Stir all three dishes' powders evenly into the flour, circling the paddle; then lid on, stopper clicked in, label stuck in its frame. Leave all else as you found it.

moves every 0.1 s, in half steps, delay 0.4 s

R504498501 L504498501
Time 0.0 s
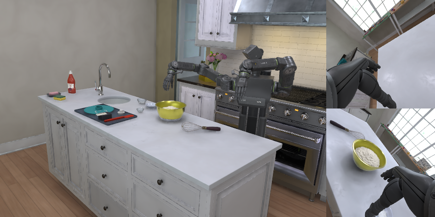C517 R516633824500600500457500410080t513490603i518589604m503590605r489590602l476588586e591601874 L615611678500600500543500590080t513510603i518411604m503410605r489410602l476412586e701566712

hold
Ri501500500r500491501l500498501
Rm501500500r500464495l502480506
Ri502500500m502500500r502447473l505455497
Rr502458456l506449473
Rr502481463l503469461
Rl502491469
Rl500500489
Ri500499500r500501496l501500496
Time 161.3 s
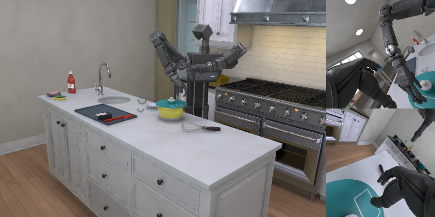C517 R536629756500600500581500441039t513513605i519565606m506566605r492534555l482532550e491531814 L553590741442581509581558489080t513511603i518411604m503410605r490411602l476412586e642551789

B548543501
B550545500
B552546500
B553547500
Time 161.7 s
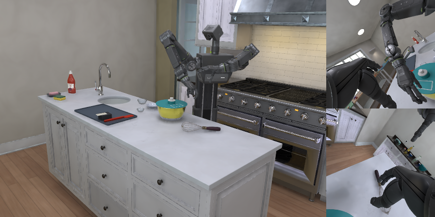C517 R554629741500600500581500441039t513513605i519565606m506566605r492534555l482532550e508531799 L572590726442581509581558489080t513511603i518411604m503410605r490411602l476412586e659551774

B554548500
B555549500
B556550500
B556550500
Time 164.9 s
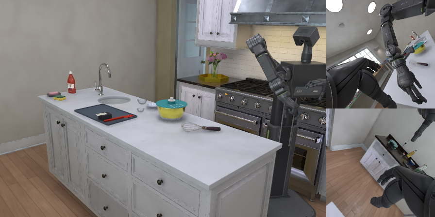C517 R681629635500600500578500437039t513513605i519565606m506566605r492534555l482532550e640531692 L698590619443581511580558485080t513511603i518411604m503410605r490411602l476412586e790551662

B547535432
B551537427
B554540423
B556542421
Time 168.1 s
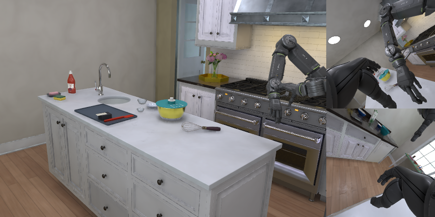C517 R654629620500600500487500401039t513513605i519565606m506566605r492534555l482532550e683531686 L649590598480581555529558424080t513511603i518411604m503410605r490411602l476412586e733551541

B514502500
B518502500
B521503501
B524504501
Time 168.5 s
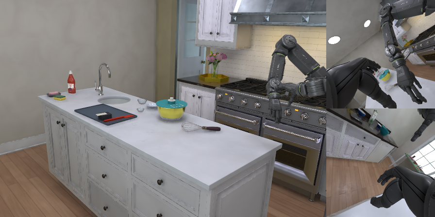C517 R654629620500600500487500401039t513513605i519565606m506566605r492534555l482532550e682531685 L649590597480581555529558424080t513511603i518411604m503410605r490411602l476412586e732551540

B528504500
B531504500
B534505501
B537505501
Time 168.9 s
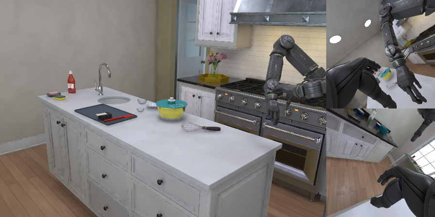C517 R647629613500600500487500401039t513513605i519565606m506566605r492534555l482532550e676531679 L643590591480581555529558424080t513511603i518411604m503410605r490411602l476412586e727551535

B540505500
B542506500
B545507501
B548507501
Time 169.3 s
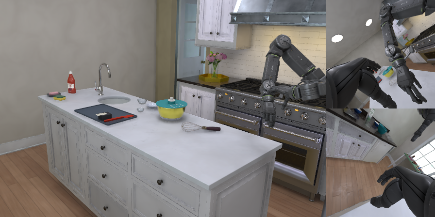C517 R639629604500600500487500401039t513513605i519565606m506566605r492534555l482532550e667531670 L634590582480581555529558424080t513511603i518411604m503410605r490411602l476412586e718551525

B550507501
B551507501
B553507501
B555508500
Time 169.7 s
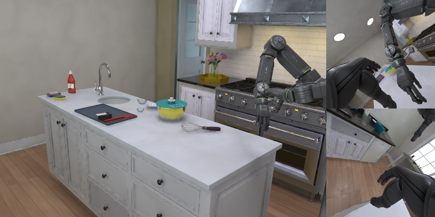C517 R624629589500600500487500401039t513513605i519565606m506566605r492534555l482532550e654531656 L620590567480581555529558424080t513511603i518411604m503410605r490411602l476412586e705551512

B557508500
B557508501
B558508501
B559508501
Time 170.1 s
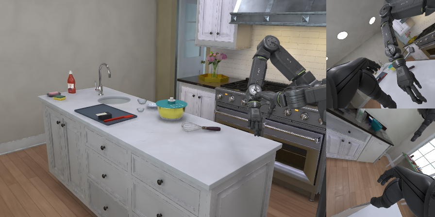C517 R608629573500600500487500401039t513513605i519565606m506566605r492534555l482532550e638531640 L604590550480581555530558424080t513511603i518411604m503410605r490411602l476412586e690551496

B560508501
B559509501
B559509501
B559508501
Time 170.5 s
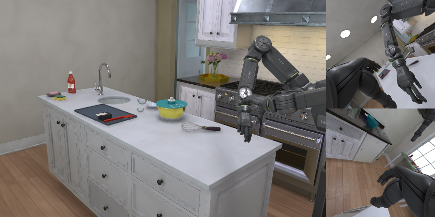C517 R593629556500600500487500401039t513513605i519565606m506566605r492534555l482532550e621531622 L588590534480581555530558424080t513511603i518411604m503410605r490411602l476412586e673551478

B559508501
B558508500
B557508500
B556508501
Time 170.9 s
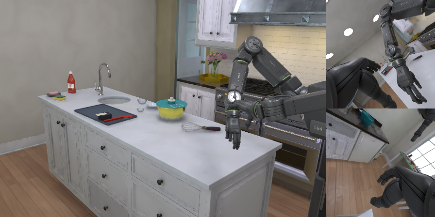C517 R573629535500600500488500401039t513513605i519565606m506566605r492534555l482532550e603531603 L568590512480581555530558424080t513511603i518411604m503410605r490411602l476412586e655551459

B554508501
B553508501
B551507501
B549507501
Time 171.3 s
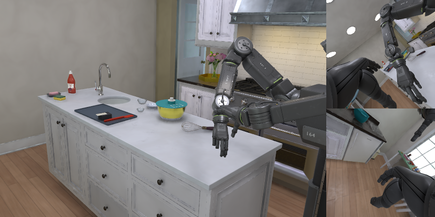C517 R557629519500600500488500401039t513513605i519565606m506566605r492534555l482532550e585531585 L553590496480581555530558425080t513511603i518411604m503410605r490411602l476412586e637551441

B546506501
B544506500
B542506500
B539506500
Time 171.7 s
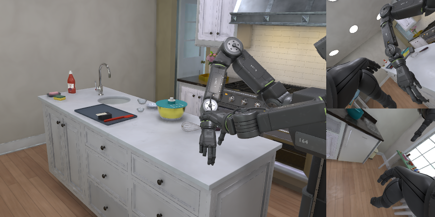C517 R541629502500600500488500401039t513513605i519565606m506566605r492534555l482532550e569531568 L537590479479581555530558425080t513511603i518411604m503410605r490411602l476412586e622551424

B536505501
B533505501
B530504501
B526504500
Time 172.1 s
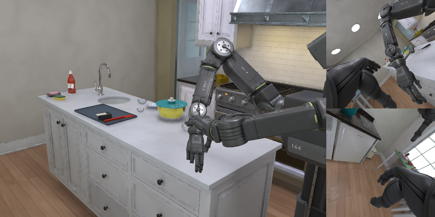C517 R526629486500600500488500401039t513513605i519565606m506566605r492534555l482532550e555531554 L522590463479581555530558425080t513511603i518411604m503410605r490411602l476412586e608551410

B523503500
B519503500
B516502500
B512502500
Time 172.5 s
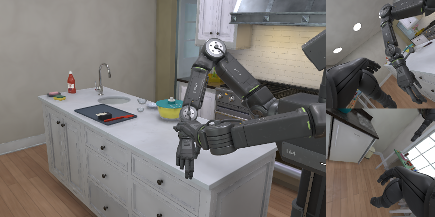C517 R517629475500600500489500401039t513513605i519565606m506566605r492534555l482532550e545531543 L512590453479581555531558425080t513511603i518411604m503410605r490411602l476412586e598551399

B509501500
B505500500
hold
B503501496
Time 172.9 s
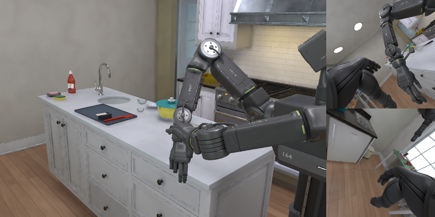C517 R512629470500600500489500401039t513513605i519565606m506566605r492534555l482532550e539531536 L507590447479581555530558425080t513511603i518411604m503410605r490411602l476412586e592551392

B507501490
B512501484
B516501479
B521502474
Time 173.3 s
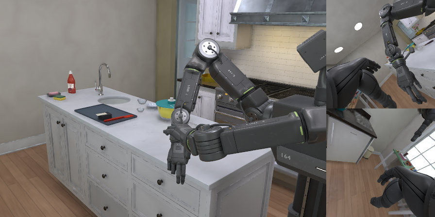C517 R510629468500600500488500401039t513513605i519565606m506566605r492534555l482532550e537531535 L505590446479581555530558425080t513511603i518411604m503410605r490411602l476412586e591551391

B525503469
B529503463
B532502458
B535502453
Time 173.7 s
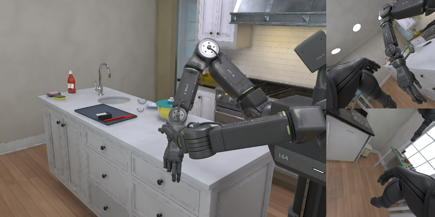C517 R506629471500600500483500401039t513513605i519565606m506566605r492534555l482532550e536531535 L500590449482581556526558423080t513511603i518411604m503410605r490411602l476412586e583551390

B539503449
B543503445
B546503441
B548502437
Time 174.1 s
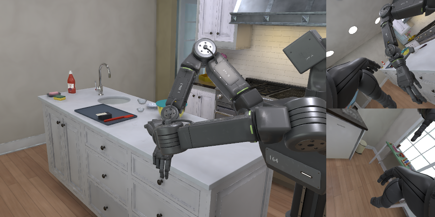C517 R496629477500600500472500404039t513513605i519565606m506566605r492534555l482532550e534531537 L488590455489581557517558421080t513511603i518411604m503410605r490411602l476412586e565551387

B550502434
B553503432
B555503429
B556503427
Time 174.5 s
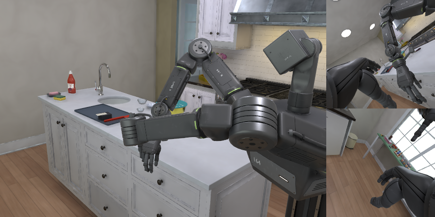C517 R484629488500600500456500410039t513513605i519565606m506566605r492534555l482532550e532531541 L472590468499581558504558419080t513511603i518411604m503410605r490411602l476412586e538551388

B557503426
B558503425
B559502424
B559502423
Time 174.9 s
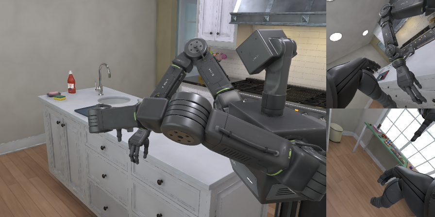C517 R472629504500600500438500421039t513513605i519565606m506566605r492534555l482532550e530531546 L457590487511581557487558420080t513511603i518411604m503410605r490411602l476412586e504551395

B558502423
B558503424
B557503426
B556503427
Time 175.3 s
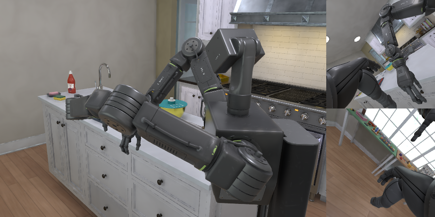C517 R463629524500600500422500437039t513513605i519565606m506566605r492534555l482532550e529531552 L444590511523581553469558425080t513511603i518411604m503410605r490411602l476412586e470551410

B555502429
B554503431
B551503434
B548503437
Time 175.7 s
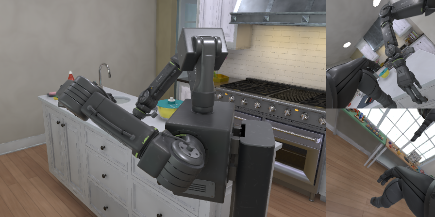C517 R459629546500600500410500457039t513513605i519565606m506566605r492534555l482532550e529531558 L437590538535581547453558434080t513511603i518411604m503410605r490411602l476412586e440551433

B546502440
B543502444
B540503448
B537503452
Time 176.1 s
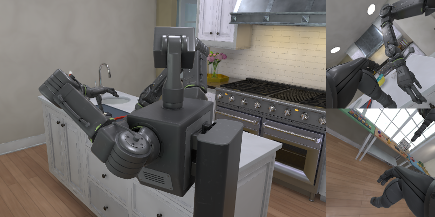C517 R459629566500600500403500476039t513513605i519565606m506566605r492534555l482532550e530531563 L436590562544581538440558445080t513511603i518411604m503410605r490411602l476412586e417551460

B533503457
B529502462
B525502467
B521502472
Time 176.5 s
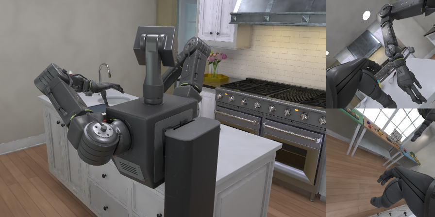C517 R462629582500600500400500492039t513513605i519565606m506566605r492534555l482532550e533531567 L440590582549581531432558456080t513511603i518411604m503410605r490411602l476412586e403551485

B517502478
B513501483
B509501489
B504500495
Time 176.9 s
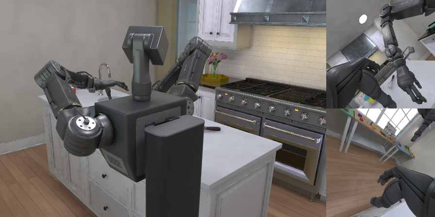C517 R465629591500600500400500502039t513513605i519565606m506566605r492534555l482532550e534531570 L443590593552581526428558463080t513511603i518411604m503410605r490411602l476412586e396551503

hold
hold
hold
hold
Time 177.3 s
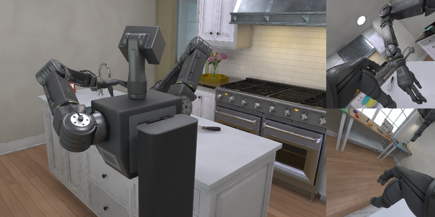C517 R468629596500600500400500508039t513513605i519565606m506566605r492534555l482532550e535531571 L445590600554581523426558467080t513511603i518411604m503410605r490411602l476412586e393551512

hold
hold
hold
hold
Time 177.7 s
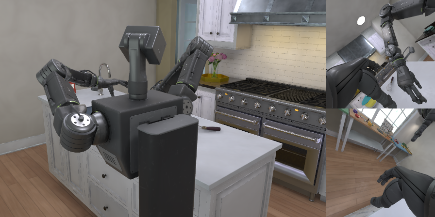C517 R468629596500600500400500508039t513513605i519565606m506566605r492534555l482532550e535531571 L446590599554581523426558467080t513511603i518411604m503410605r490411602l476412586e393551512

hold
hold
hold
hold
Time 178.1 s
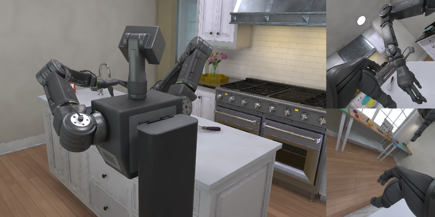C517 R468629596500600500400500508039t513513605i519565606m506566605r492534555l482532550e535531571 L445590599554581523426558467080t513511603i518411604m503410605r490411602l476412586e393551513

hold
hold
hold
hold
hold
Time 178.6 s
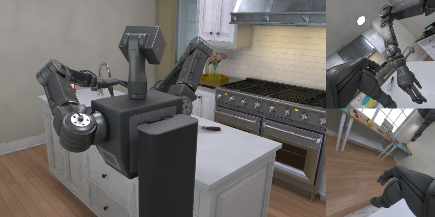C517 R468629596500600500400500508039t513513605i519565606m506566605r492534555l482532550e535531571 L445590599554581523426558467080t513511603i518411604m503410605r490411602l476412586e393551513

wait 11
B502500500
B506499500
B510498501
B514497501
B518496501
B523495501
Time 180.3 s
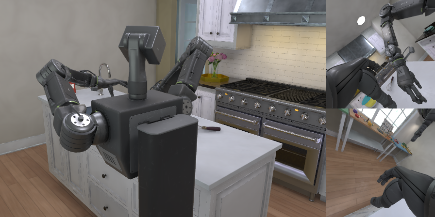C517 R468629596500600500400500508039t513513605i519565606m506566605r492534555l482532550e535531571 L445590599554581523426558467080t513511603i518411604m503410605r490411602l476412586e393551513

B527494501
B530494502
B533494502
B537493502
